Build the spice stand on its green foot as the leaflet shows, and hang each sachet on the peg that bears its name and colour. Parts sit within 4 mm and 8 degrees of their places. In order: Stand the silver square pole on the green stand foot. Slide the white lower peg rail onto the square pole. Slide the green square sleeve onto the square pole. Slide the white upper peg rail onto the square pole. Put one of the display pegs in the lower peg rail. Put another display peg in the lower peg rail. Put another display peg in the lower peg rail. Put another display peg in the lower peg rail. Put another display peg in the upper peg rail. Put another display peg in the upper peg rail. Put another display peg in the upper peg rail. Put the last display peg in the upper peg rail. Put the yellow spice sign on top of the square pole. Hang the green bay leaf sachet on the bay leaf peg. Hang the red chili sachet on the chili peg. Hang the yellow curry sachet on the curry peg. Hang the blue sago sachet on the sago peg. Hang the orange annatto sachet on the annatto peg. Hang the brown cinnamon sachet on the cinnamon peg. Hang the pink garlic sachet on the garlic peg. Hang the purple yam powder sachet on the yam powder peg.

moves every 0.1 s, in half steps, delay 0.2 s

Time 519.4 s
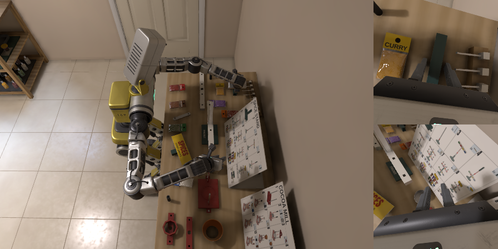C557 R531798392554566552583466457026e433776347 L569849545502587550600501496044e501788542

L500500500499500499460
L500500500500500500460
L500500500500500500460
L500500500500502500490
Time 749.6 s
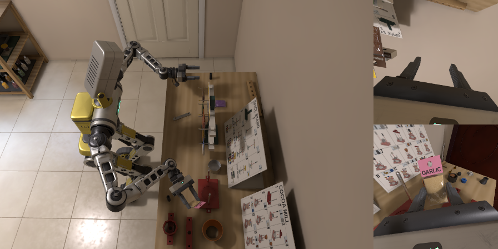C557 R498812343560530426429477433050e415777335 L508793532600498496504500600072e402790585

R519484585490470479500
R516484588493470479500
R512484589493470479500
R506482592493470479500
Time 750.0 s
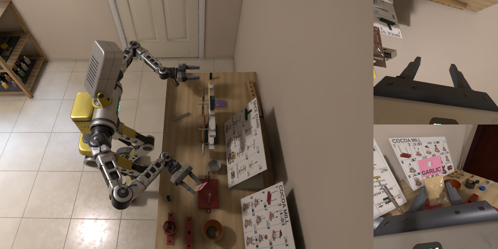C557 R502809362579514440442482420050e420778338 L508793532600498496504500600072e402789585

R502478596496470479500e532504522
R497476600499470479500e536502526
R492472603502470479500e536506529
R487472605502470479500e536508529
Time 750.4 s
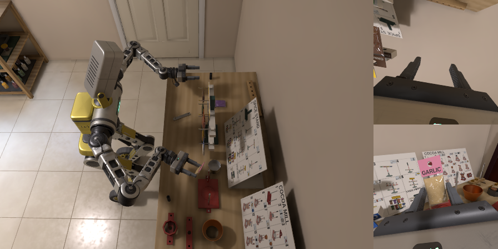C557 R503804383591498459460488409050e428779343 L508793532600498496504500600072e402790585

R485472596503470480500e531504526
R486476586503470480500
R489478575506468480500
R494480565506470483500
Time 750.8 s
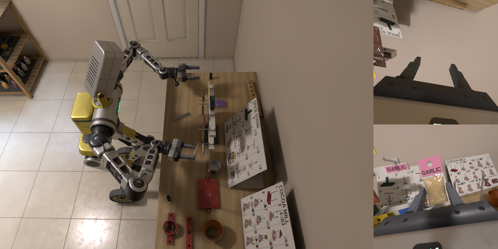C557 R499798405597484481480495402050e435781349 L508793532600498496504500600072e402789585

R498480564504478487500
R504482564503486492500e532500533
R512488547e529496530
R518494524e520496523
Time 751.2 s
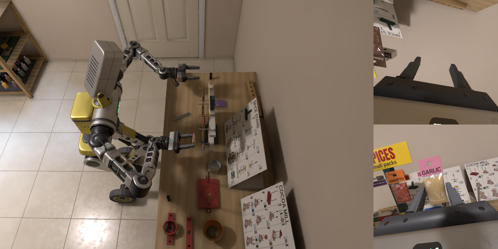C557 R499794419597475497497500400050e439782354 L508793532600498496504500600072e402789585

R513498510
hold
hold
hold
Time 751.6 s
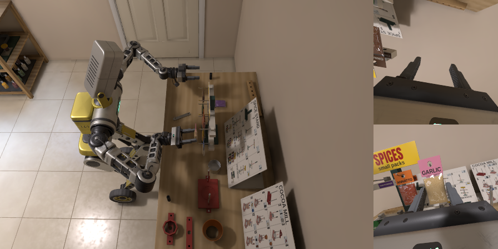C557 R501793423597474498498500400050e442781357 L508793532600498496504500600072e402789585

R508498500
R518498502501502499500
R521500502
R524502502
R525504500
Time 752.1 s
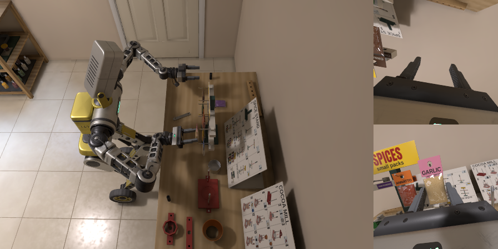C557 R503793423597474497497500400050e442781358 L508793532600498496504500600072e402789585

R525506497
R523504497
R518500499
R510500502
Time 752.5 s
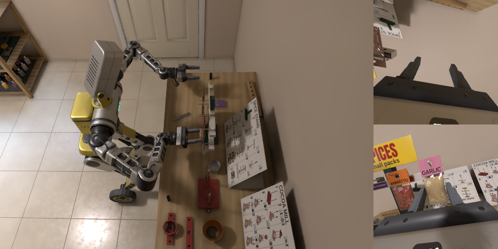C557 R509794423596474497497501400050e443782359 L508793532600498496504500600072e402789585

hold
R500500500
hold
hold
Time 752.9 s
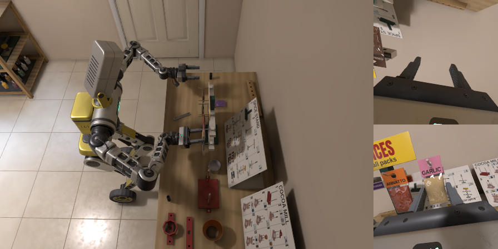C557 R511794423596474497497500400050e444782359 L508793532600498496504500600072e402789585

R500502500
R503506500
R503508500
R500506500500500500523
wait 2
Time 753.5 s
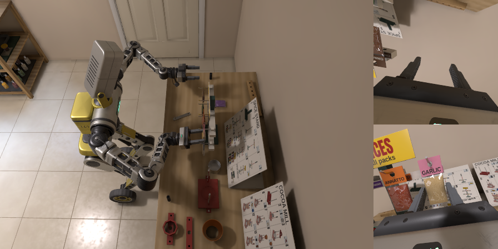C557 R512795423596474497497500400051e444782359 L508793532600498496504500600072e402789585

hold
hold
hold
R490504501 L504506499500500503500
R476506501 L510516496500500508500
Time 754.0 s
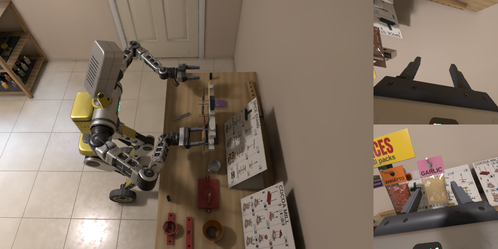C557 R511795423596474497497500400073e444782359 L508793532600498496504500600072e402789585

R458512500e497504497 L517530495501500516500
R443514497 L523544492501502524500
R448510487 L527554488501504530500
R461506474 L530558488501504533500
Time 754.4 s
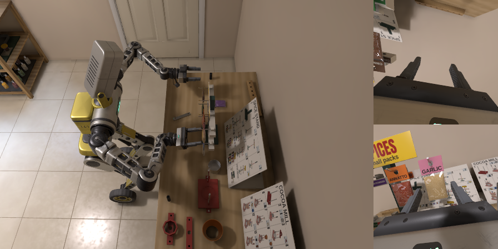C557 R504797423597474497497500400073e443784358 L511798531600507496504500600072e406791584

R485498456 L530562488502502534500e537500486
R505492439 L530562488502502534500e543494484
R518484424 L530562488501504535500e543496481
R522482414 L528562489501504535500
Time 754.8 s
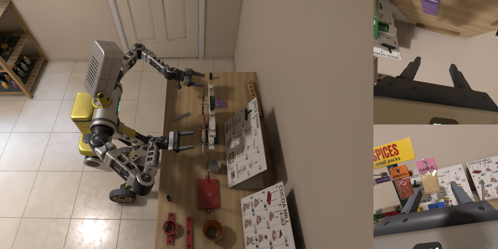C557 R498798415597474497497500400073e436783350 L518811528595531494507501600072e414791581

R524480410 L527560488500502534500
R524482410e426480452 L528562486500502534500e526502486
R521484418e434484464 L530558485501504535500e548500467
R516486431e445490472 L531552483502502534500e557496458
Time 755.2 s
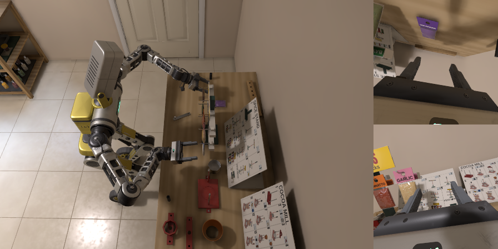C557 R503794396596474497497500400073e420778338 L524825525583555491509502600072e424791575

R513490451 L534538481502502531500
R507494470 L533524479501502527500
R503496486 L524512482500502520500
L514504489500502511500
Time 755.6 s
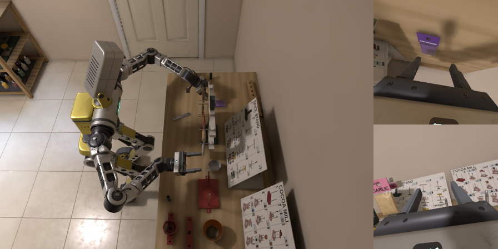C557 R506791383597474497497500400073e411777334 L532835521567574490510503599072e436791565

L507498496
hold
L500500500
hold
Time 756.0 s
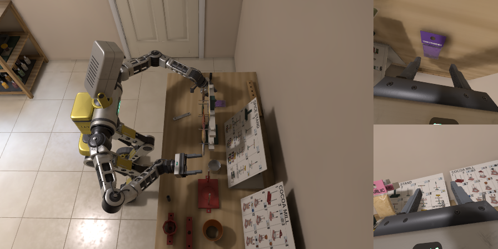C557 R506791382596474497497500400073e410777333 L534836519561578490511504599072e439790562

L501502499
L504502496501500501500
L511504492503500506500
L519506487504498510500
L523510483506496511500
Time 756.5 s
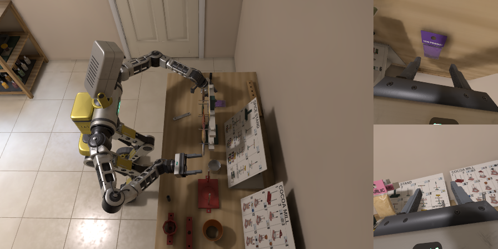C557 R506791382596474497497500400073e410777333 L536836518560580491511503599072e441790560

L520512483506494511500
L517514486504492513500
L513510490504494510500
L509506494503496506500
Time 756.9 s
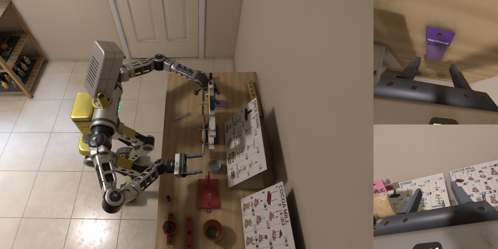C557 R506791382596474497497500400073e410777333 L540839515552585496507501600072e447790550

hold
hold
L500500500
hold
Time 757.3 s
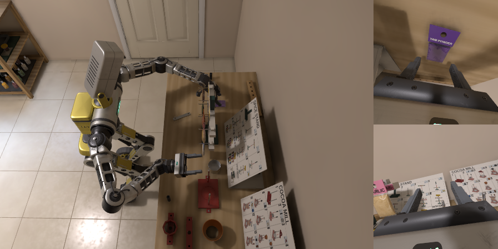C557 R506791382596474497497500400073e410777333 L541840514550587498505500600072e449789547

L500502500
L500510500
L499518501500500500497
L500528500500500500496
L500534500500500500497
L500532500
